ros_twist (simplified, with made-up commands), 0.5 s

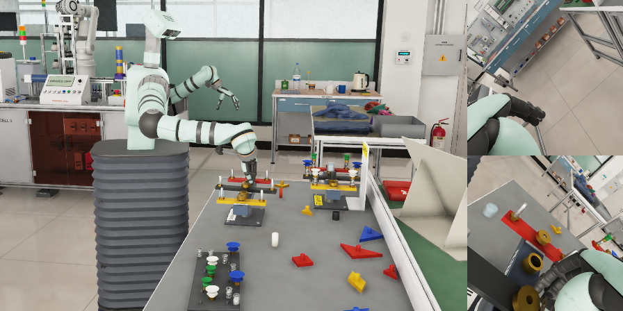R 352 -546 921, 1 0 -100, 51 86 1, 0, tips 6 42 98, 20 53 105, 6 46 103. L 401 411 1038, 0 0 -100, -98 17 0, 81, tips 13 10 103, 18 -89 104, 3 -90 105. Base. Camera 80 -2085 1382, 14 96 -23, 99 -14 1

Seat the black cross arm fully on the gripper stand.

right_twist: {linear: {x: -0.058, y: 0.021, z: 0.042}, angular: {x: 0.00, y: 0.00, z: 0.17}}
right_gripper: {position: 0.045}
right_thumb: {thumb_x: 0.000, thumb_y: -0.053, thumb_z: 0.007}
right_index: {index_x: 0.001, index_y: 0.037, index_z: 0.002}
right_middle: {middle_x: 0.003, middle_y: 0.040, middle_z: 0.005}
left_twist: {linear: {x: 0.000, y: -0.001, z: 0.000}, angular: {x: 0.00, y: 0.00, z: 0.00}}
left_gripper: {position: 0.081}
left_thumb: {thumb_x: 0.000, thumb_y: 0.000, thumb_z: 0.000}
left_index: {index_x: 0.000, index_y: 0.000, index_z: 0.000}
left_middle: {middle_x: 0.000, middle_y: 0.000, middle_z: 0.000}
cmd_vel: {linear: {x: -0.001, y: 0.000}, angular: {z: -0.002}}
